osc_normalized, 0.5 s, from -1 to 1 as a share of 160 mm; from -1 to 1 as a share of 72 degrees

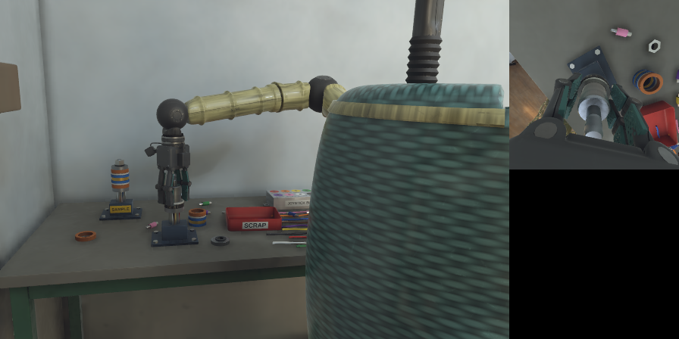R 704 -166 129, 0 0 -100, 1 -100 0, 52. Base. Camera -58 634 433, 52 -83 -20, -85 -53 3

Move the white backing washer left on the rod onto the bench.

[0.007, 0.004, 0.476, 0.000, 0.000, 0.000, 0.14, 0.000, 0.000, 0.000]
